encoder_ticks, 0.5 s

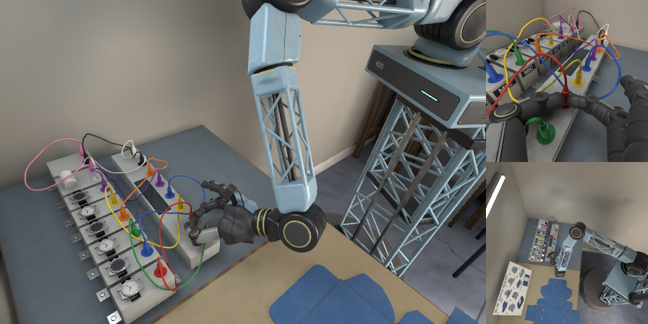R joints -4 82 36 104 49 -96 69, 727 182 61, 75 -53 -39, -57 -82 0, 3, tips 0 -16 160, 30 95 176, 0 11 161, -30 94 176. Torso joints 692. Base. Camera 756 662 612, -22 -76 -61, -97 21 9
2001,2983,2457,3230,2610,956,2834,3,0,-16,160,30,95,176,0,11,161,-30,94,176,692,0,0,2048

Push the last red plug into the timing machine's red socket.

2004,2975,2460,3239,2612,953,2833,14,0,-19,158,30,120,161,0,18,160,-30,123,159,693,0,0,2048
